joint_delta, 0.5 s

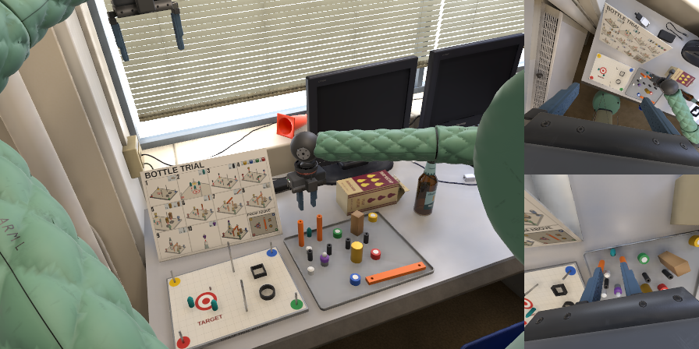R joints 75 43 -83 92 79 -86 56, 849 -240 872, 1 1 -100, -14 -99 -1, 32. L joints 119 23 -96 66 -68 106 -135, 897 104 1414, 0 0 -100, 0 -100 0, 110. Torso joints 679. Base. Camera 67 251 1585, 77 -34 -54, -46 -88 -10

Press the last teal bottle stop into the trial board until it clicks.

R458489493471468539487500 L500500500500500500500500 B500500500
